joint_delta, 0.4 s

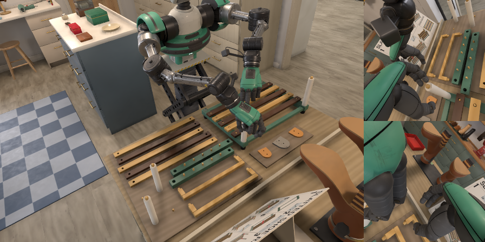R joints 84 25 -59 48 73 -63 -13, 721 -177 202, 1 2 -100, 87 49 2, 42, tips 16 19 124, 24 76 125, 6 75 125, -10 40 66, -22 39 60. L joints 100 8 -87 62 84 -57 11, 616 -102 239, 0 0 -100, -70 71 -1, 42, tips 15 -19 125, 24 -76 125, 6 -76 125, -10 -40 66, -21 -39 60. Torso joints 247. Base. Camera 1184 -680 839, -68 34 -65, 53 84 -11

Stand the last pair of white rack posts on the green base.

R500500500498501500498499t500500499m500500500r500500500l500500500 L500498500498500500499501t500500500i500499500r500500500l501500499 B499402500
